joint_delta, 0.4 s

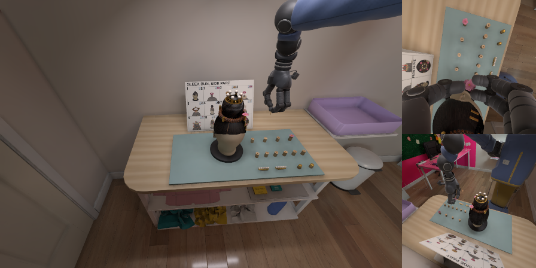R joints 125 24 -126 92 -75 33 -54, 815 -183 260, -7 -6 -100, -91 -40 9, 10, tips 0 -18 159, 15 14 160, -15 14 160. Torso joints 585. Base. Camera 139 13 658, 73 15 -66, 20 -98 0

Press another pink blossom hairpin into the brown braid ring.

R566463508547506560522490t500505497i500495498m500496498 T499 B500500500
